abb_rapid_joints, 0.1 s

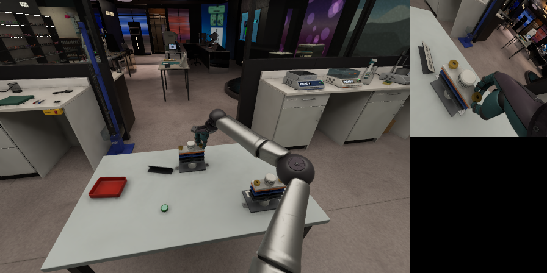R joints 42 66 84 64 -69 59 5, 724 -38 152, 0 0 -100, 95 30 -1, 23, tips 15 29 123, 23 68 125, 6 66 125, -10 40 63, -21 39 57. Torso joints 586. Base. Camera 29 129 672, 81 -22 -54, -26 -97 0
MoveAbsJ [42.3,65.6,84.3,64.1,-68.8,59.0,5.0], vmax, fine, tool0;
g_MoveTo 23.0;
Set_thumb [14.8,29.1,123.4];
Set_index [23.2,68.4,125.2];
Set_middle [6.3,65.9,125.0];
Set_ring [-9.6,39.9,63.1];
Set_little [-21.1,38.9,56.5];
Set_torso [585.9];
Set_base [0.0,0.0,0.0];

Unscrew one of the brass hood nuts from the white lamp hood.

MoveAbsJ [36.8,56.3,71.6,68.5,-77.7,59.7,45.3], vmax, fine, tool0;
g_MoveTo 24.2;
Set_thumb [15.2,29.0,123.4];
Set_index [23.2,68.8,125.2];
Set_middle [6.1,66.2,124.8];
Set_ring [-9.7,40.0,63.3];
Set_little [-20.9,38.9,56.9];
Set_torso [585.0];
Set_base [-0.1,-0.1,0.0];
